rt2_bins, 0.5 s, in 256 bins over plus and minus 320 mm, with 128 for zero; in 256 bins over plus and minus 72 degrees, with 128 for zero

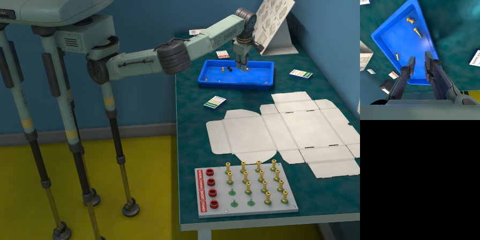R 678 350 119, -11 37 -92, -25 -91 -34, 22. Base. Camera 1121 -1182 839, -38 76 -53, 91 41 -7

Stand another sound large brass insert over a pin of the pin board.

0 119 179 118 106 146 124 208 128 128 128
